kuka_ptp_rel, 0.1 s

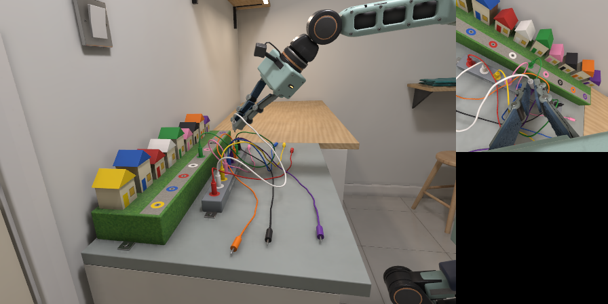R joints -3 12 -2 84 -8 42 -39, 678 -20 164, 68 -10 -72, 48 -69 54, 10. Torso joints 44. Base. Camera 559 659 303, 21 -93 -31, -98 -21 -5

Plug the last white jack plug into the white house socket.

PTP_REL {A1 -5.46, A2 2.09, A3 -5.19, A4 -1.83, A5 0.02, A6 -2.02, A7 7.46}
GRIP(0.0)
SET_torso({t1 -0.8})
